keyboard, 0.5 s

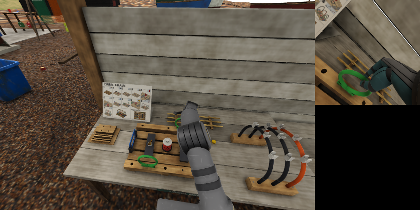R 183 643 616, -1 100 0, 19 1 98, 1, tips 12 28 104, 13 47 106, 6 38 53. Base. Camera 815, 0 65 76, 100 0 0

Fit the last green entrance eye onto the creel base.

> f6 x1
